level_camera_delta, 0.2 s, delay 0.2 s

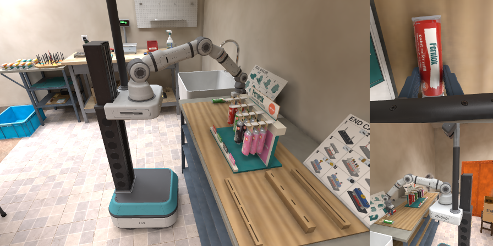R 388 656 1330, 2 99 -11, -99 0 -15, 36. Base. Camera 1491, 0 51 86, 100 1 0

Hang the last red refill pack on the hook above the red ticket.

R496466499500500499497 B500500500
